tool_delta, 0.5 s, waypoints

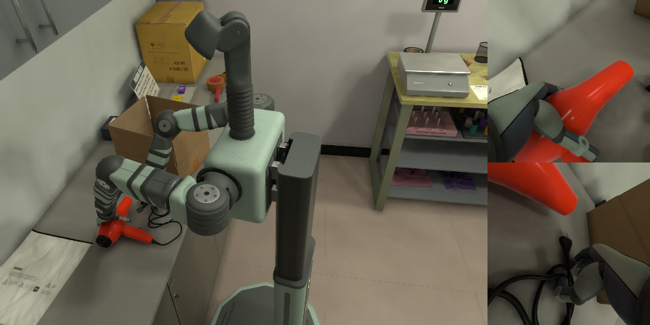R -406 1098 1053, 11 99 9, -56 -2 83, 10, tips 14 22 90, 15 53 91, 5 37 62, -8 34 55. L -532 1061 936, 32 91 25, 94 -27 -22, 81, tips 13 23 96, 18 -88 105, 3 -80 105, -11 -80 102. Base. Camera 1895, -3 64 76, 100 4 0

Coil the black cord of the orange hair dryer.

R501498504501500500492t500506501i500494501m500500500r500499500 L498501502499500499499t500495502i500502501m500502500r500502500 B500500500
